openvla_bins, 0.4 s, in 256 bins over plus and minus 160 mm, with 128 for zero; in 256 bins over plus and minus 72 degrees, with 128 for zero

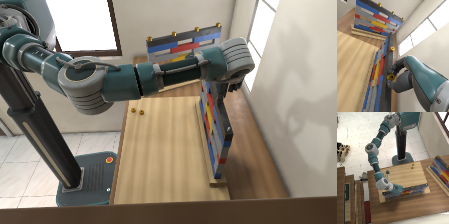R 166 -48 684, 1 72 69, 30 -66 69, 18, tips 15 30 124, 24 63 125, 6 63 126, -10 40 66, -21 39 60. Base. Camera 743, -2 -72 -70

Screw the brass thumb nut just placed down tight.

128 128 128 128 144 144 0 129 137 125 127 125 127 128 124 126 128 128 126 128 128 126 128 128 128
